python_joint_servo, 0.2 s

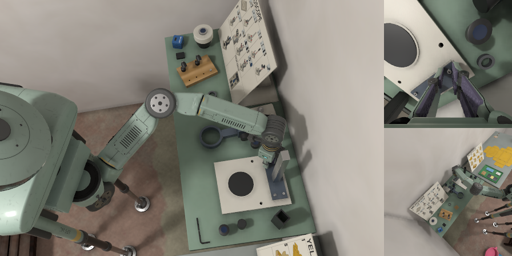R joints -62 112 111 75 58 75 -164, 777 261 53, 3 -9 -100, 35 94 -7, 18. Torso joints 599. Base. Camera 708 -187 1295, -18 39 -90, 97 21 -10
arm.servo_j([-1.085, 1.952, 1.932, 1.303, 1.009, 1.312, -2.861])
arm.gripper.move(0.018)
torso.move(0.599)
base.move(0.000, 0.000, 0.000)

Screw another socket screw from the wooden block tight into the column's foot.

arm.servo_j([-1.085, 1.952, 1.932, 1.304, 1.012, 1.310, -2.861])
arm.gripper.move(0.007)
